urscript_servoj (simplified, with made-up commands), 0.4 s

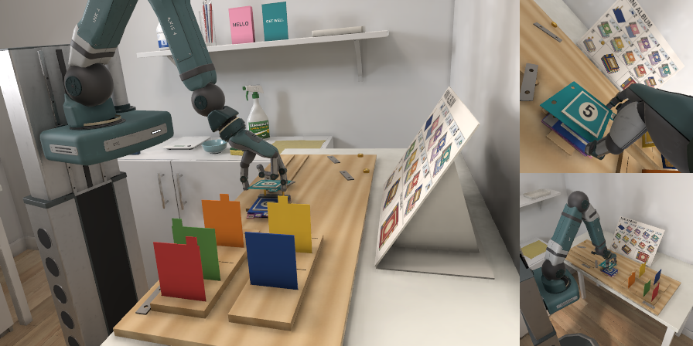R joints -12 29 135 -21 -4, 492 102 85, 1 -4 -100, 96 26 0, 51, tips 15 2 124, 15 93 125, 6 43 71. Torso joints 723. Base. Camera 992 -650 414, -53 79 -31, 84 53 -9
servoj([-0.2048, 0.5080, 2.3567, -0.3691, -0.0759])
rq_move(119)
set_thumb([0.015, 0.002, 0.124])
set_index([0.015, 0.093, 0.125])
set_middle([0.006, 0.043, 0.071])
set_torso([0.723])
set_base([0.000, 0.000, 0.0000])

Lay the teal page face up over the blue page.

servoj([-0.1955, 0.5341, 2.3547, -0.3948, -0.0847])
rq_move(158)
set_thumb([0.015, 0.006, 0.124])
set_index([0.016, 0.089, 0.125])
set_base([0.000, 0.000, -0.0001])
